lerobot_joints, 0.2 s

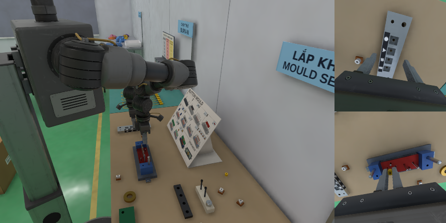R joints 76 -3 -118 101 -66 -19 36, 358 -12 111, 0 -1 -100, -37 -93 0, 12. L joints 69 35 -115 94 -54 -19 124, 440 278 50, 0 0 -100, 37 93 0, 74. Torso joints 912. Base. Camera -54 -774 728, 52 72 -46, 81 -59 0
{"right_j1.pos": 76.2, "right_j2.pos": -3.4, "right_j3.pos": -118.1, "right_j4.pos": 100.9, "right_j5.pos": -65.9, "right_j6.pos": -18.6, "right_j7.pos": 35.6, "right_grip.pos": 11, "left_j1.pos": 69.2, "left_j2.pos": 35.3, "left_j3.pos": -114.6, "left_j4.pos": 94.1, "left_j5.pos": -53.9, "left_j6.pos": -19.4, "left_j7.pos": 124.5, "left_grip.pos": 67, "t1.pos": 912.4, "forward.pos": 0.0, "left.pos": 0.0, "turn_left.pos": 0.0}

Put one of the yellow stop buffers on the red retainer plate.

{"right_j1.pos": 72.8, "right_j2.pos": -3.7, "right_j3.pos": -119.9, "right_j4.pos": 96.6, "right_j5.pos": -63.4, "right_j6.pos": -20.5, "right_j7.pos": 31.9, "right_grip.pos": 0, "left_j1.pos": 69.1, "left_j2.pos": 35.4, "left_j3.pos": -114.6, "left_j4.pos": 94.1, "left_j5.pos": -53.9, "left_j6.pos": -19.4, "left_j7.pos": 124.4, "left_grip.pos": 67, "t1.pos": 912.5, "forward.pos": 0.0, "left.pos": 0.0, "turn_left.pos": 0.0}
